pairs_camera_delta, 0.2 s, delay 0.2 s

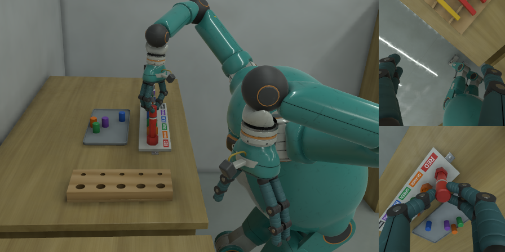R -119 -64 1380, -8 92 39, -64 25 -73, 14, tips 0 -16 145, 12 15 146, -12 15 146. L 105 156 746, -5 91 40, -65 -34 68, 126, tips 0 75 145, 12 -74 147, -12 -74 147. Base. Camera 653, 5 -91 -40

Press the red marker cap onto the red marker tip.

R: position x=+0 y=+12 z=+5 rotation rx=-0.1 ry=+0.0 rz=+0.0 grip=-14 thumb thumb_x=+0 thumb_y=+23 thumb_z=-11 index index_x=+0 index_y=-17 index_z=-7 middle middle_x=+0 middle_y=-18 middle_z=-8 | L: position x=+0 y=+0 z=+0 | base forward=+0 left=+0 turn_left=+0.0
